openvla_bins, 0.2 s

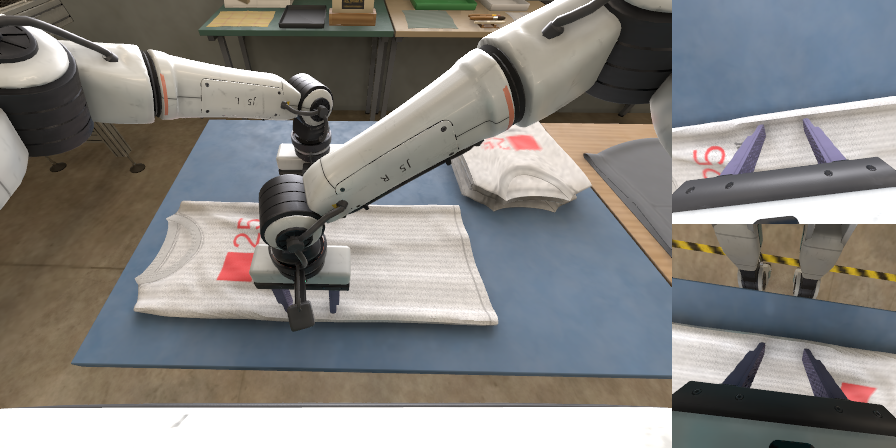R -46 145 469, 0 61 80, -100 -2 1, 69. L -43 -34 605, 0 61 80, 100 1 -1, 70. Base. Head 0 53. Camera 485, 0 -60 -80

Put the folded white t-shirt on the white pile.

128 129 130 128 128 128 138 128 129 130 128 128 128 139 128 128 128 128 128
